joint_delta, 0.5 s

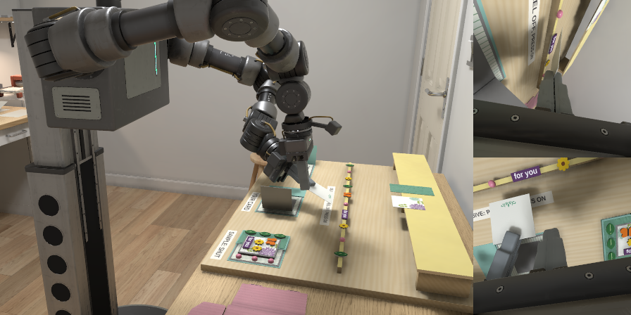R joints 106 7 -122 95 -59 3 1, 559 -89 109, 17 -2 -99, -6 -100 1, 0. L joints 72 21 -117 108 21 -53 3, 565 -27 87, 73 -54 -41, 47 -3 88, 0. Torso joints 730. Base. Camera 603 -1050 474, -20 93 -30, 98 21 0

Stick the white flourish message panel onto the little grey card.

R465388504346495544481500 L469524456561639478375500 T501 B500500500
